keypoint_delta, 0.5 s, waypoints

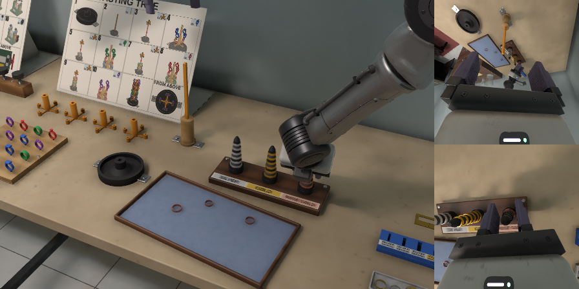R 191 594 771, 23 78 58, 93 0 -36, 32. L -98 350 1042, 10 96 -25, 92 0 38, 94. Base. Camera 670, 0 57 82, 100 0 0

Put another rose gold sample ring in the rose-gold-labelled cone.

R460497449504500499495500502 L500500500499500501500501501 B500500500
